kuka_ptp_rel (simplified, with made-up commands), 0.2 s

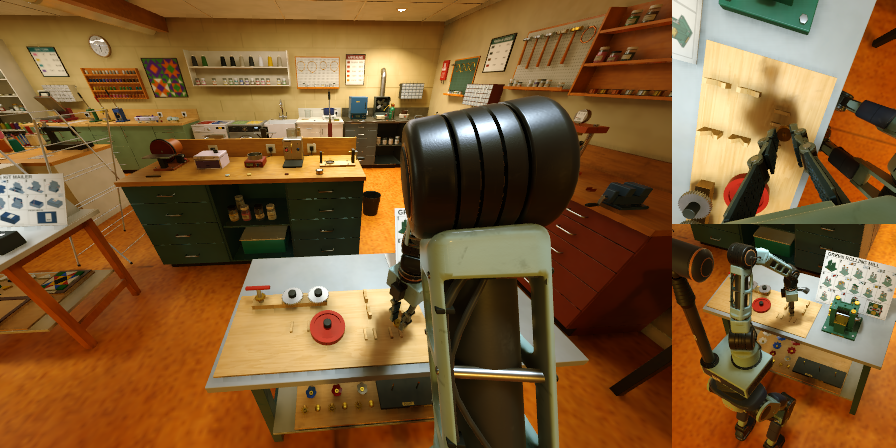R joints -29 22 -34 122 19 41 32, 427 -4 95, 1 1 -100, -77 -64 -1, 22. Torso joints 340. Base. Camera 9 143 677, 84 8 -54, 9 -100 0

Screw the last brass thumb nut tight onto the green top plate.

PTP_REL {A1 4.68, A2 -0.84, A3 2.50, A4 -1.97, A5 -2.66, A6 1.95, A7 -13.75}
GRIP(15.4)
